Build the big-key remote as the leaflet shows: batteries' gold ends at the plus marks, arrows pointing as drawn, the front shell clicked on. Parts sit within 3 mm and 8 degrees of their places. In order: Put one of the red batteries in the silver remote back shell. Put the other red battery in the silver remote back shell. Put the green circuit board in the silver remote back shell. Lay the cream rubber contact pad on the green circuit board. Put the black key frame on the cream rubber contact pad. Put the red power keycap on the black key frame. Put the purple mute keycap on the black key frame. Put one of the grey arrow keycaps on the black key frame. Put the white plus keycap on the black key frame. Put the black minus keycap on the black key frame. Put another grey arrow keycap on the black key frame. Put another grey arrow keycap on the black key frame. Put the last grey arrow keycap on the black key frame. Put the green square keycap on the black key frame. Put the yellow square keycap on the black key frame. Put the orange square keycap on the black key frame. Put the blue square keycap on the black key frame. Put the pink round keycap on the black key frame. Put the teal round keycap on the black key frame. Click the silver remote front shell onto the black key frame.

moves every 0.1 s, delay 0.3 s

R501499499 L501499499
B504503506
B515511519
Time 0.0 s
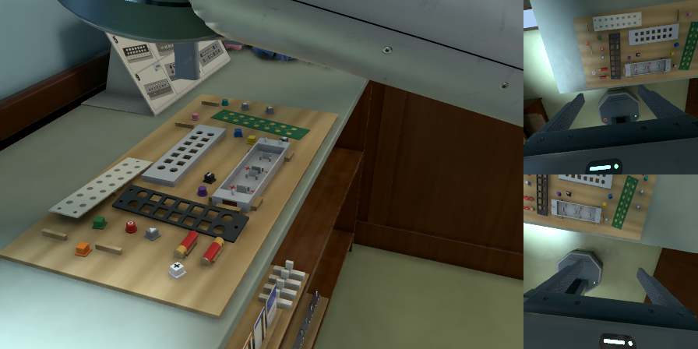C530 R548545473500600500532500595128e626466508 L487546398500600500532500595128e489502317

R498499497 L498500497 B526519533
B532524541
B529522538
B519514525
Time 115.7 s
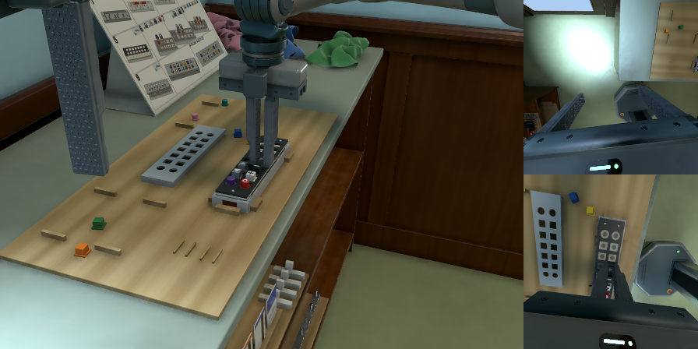C530 R501604442500600500594500466025e555537508 L467545314500600500519500598128e498499238

R501491500
R501483500
R501477499
R501477504500499500500
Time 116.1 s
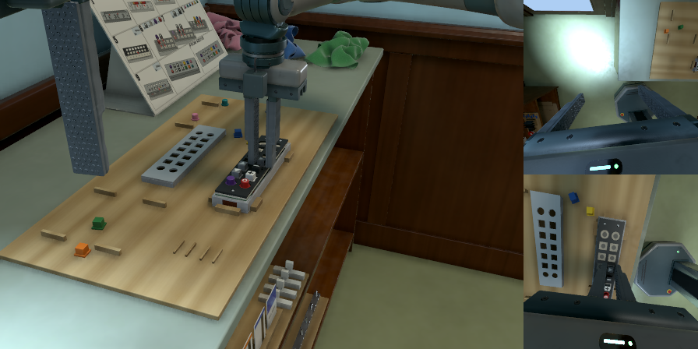C530 R501604442500600500594500466019e555537508 L467545314500600500519500598128e498499238

R501482511500497500500
R502488528500492500508
R503494546500487500500e532493516
R505497563500482500500e544495520
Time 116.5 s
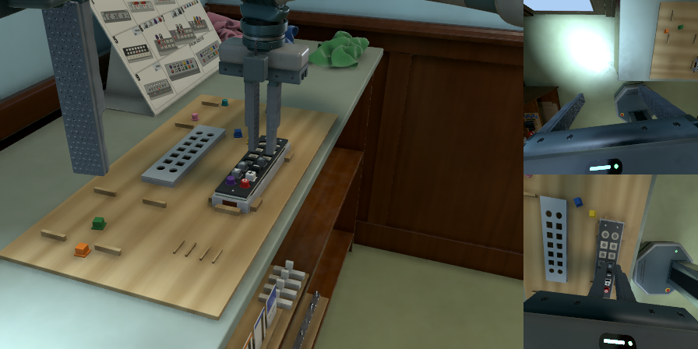C530 R501597443500600500594500467019e555535508 L467545314500600500519500598128e498499238

R505499574500479500500e549496520
R506500580500477500500e550498518
R506501583500477500500e547497515
R506503583501476500500e540498511
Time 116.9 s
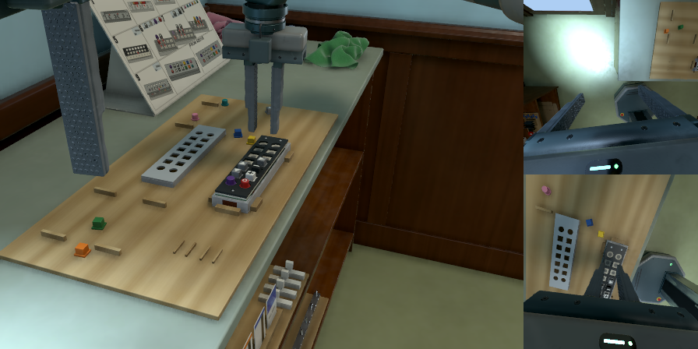C530 R502595459500600500598500482027e565532513 L467545314500600500519500598128e498499238

R505506583501476501500e534500508
R505508577501477501500e528500506
R505510568501481500500
R504509553501485500500
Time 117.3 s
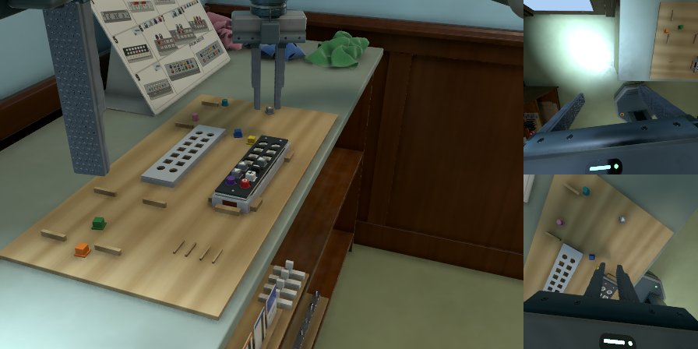C530 R504596487500600499600500509027e581531519 L467545314500600500519500598128e498499238

R502508537501489500500
R501505522501493501500
R501502511
hold
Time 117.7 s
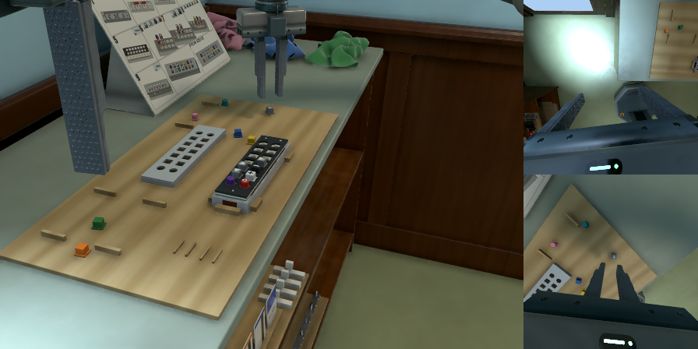C530 R506600509500600499595500530027e590531520 L467545314500600500519500598128e498499238

hold
hold
hold
hold
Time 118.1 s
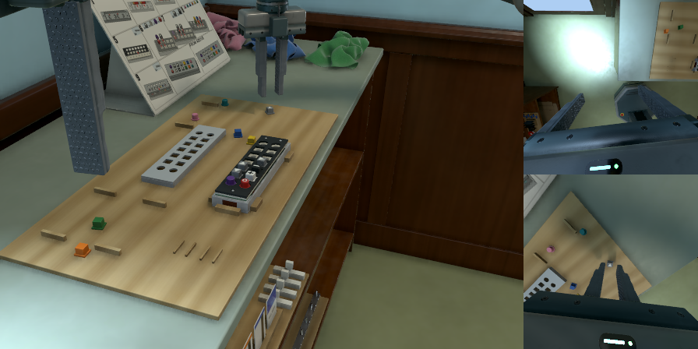C530 R506601513500600499594500534027e591532520 L467545314500600500519500598128e498499238

hold
R500499497
hold
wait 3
R501508498500498500500
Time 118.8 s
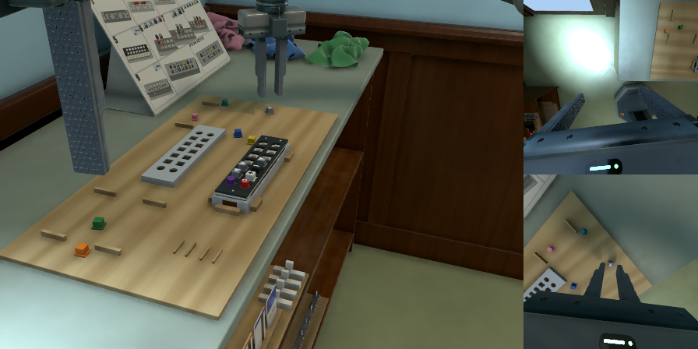C530 R506601513500600500594500534027e591532520 L467545314500600500519500598128e498499238

R501518498501497500500
R501523498
R501520498
R501514499500499500500
R501508499
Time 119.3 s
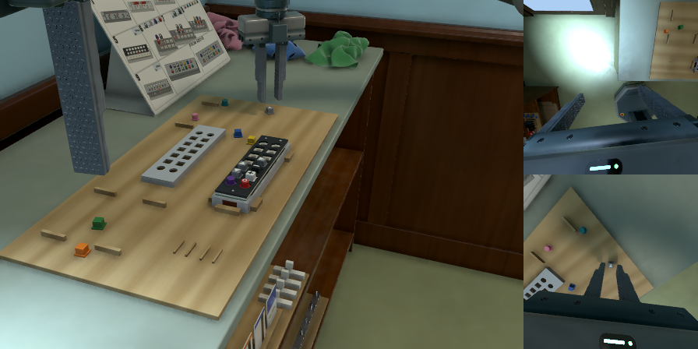C530 R506605512500600500593500536027e591533520 L467545314500600500519500598128e498499238

hold
R500500499500500500480
hold
hold
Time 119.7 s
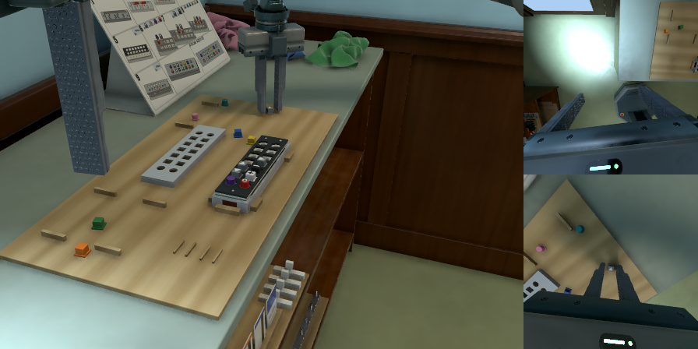C530 R506610512500600500593500537027e590534520 L467545314500600500519500598128e498499238

R501499499
R501497499
R501491499
R501482498
R500474491500497500500
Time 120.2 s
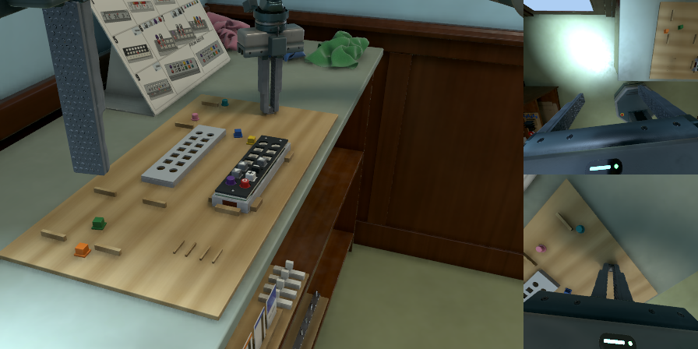C530 R506610512500600500593500537012e590534520 L467545314500600500519500598128e498499238

R499469482500493500500
R496471464500487500500
R493477447500481500500
R491484432500477500500e470497494
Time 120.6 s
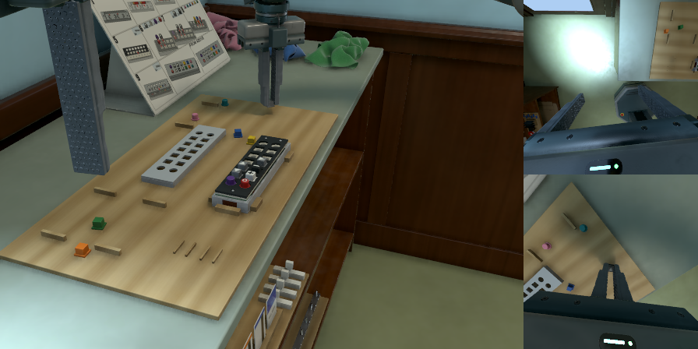C530 R505604511500600500592500539012e590533520 L467545314500600500519500598128e498499238

R490489424500474500500e464498492
R491493421500472499500e457498489
R491496420499471499500
R491498419499471499500
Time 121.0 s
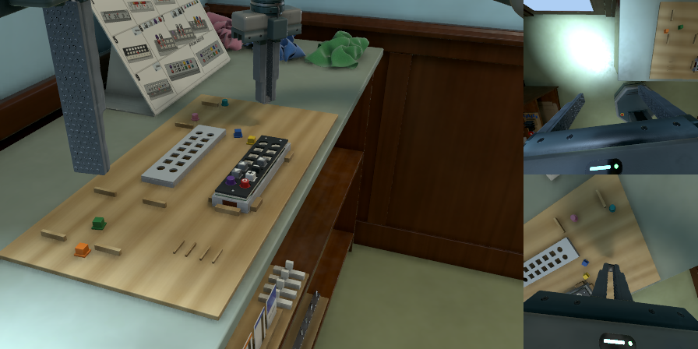C530 R503597493500600501581500558012e585532519 L467545314500600500519500598128e498499238

R490499421499472500500
R492500429499475500500
R494502441499479500500
R496504456499485500500
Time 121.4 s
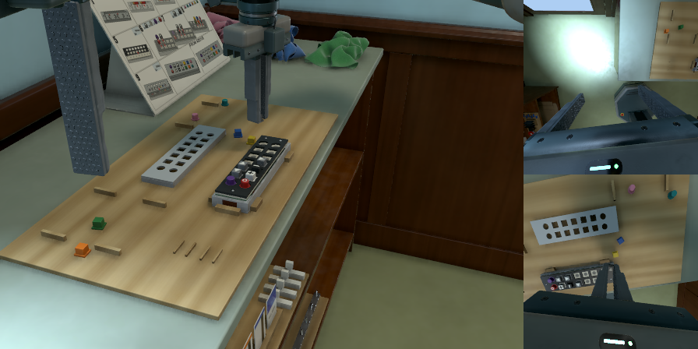C530 R499596466500600500558499582012e571532515 L467545314500600500519500598128e498499238

R497507470500490500500
R499509483500494500500
R500510493
R501508498
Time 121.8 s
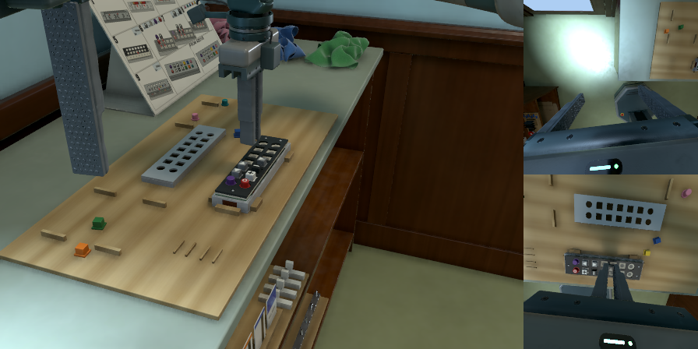C530 R496597447500600500537500593012e556534509 L466545314500600500519500598128e498499238

R501506500
R500504500
hold
hold
